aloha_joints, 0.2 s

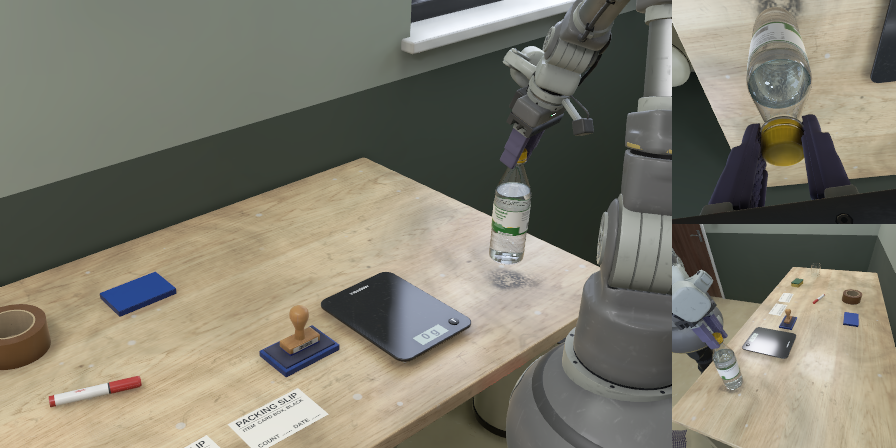R joints 55 17 19 120 16 30 -55, 421 -238 244, 35 3 -94, -9 100 0, 30. Torso joints 223. Camera -382 841 828, 67 -56 -48, -64 -77 -1
[0.958, 0.293, 0.340, 2.092, 0.278, 0.517, -0.959, 0.32, 0.223]

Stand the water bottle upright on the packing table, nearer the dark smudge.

[1.047, 0.324, 0.387, 2.133, 0.274, 0.467, -1.012, 0.00, 0.223]
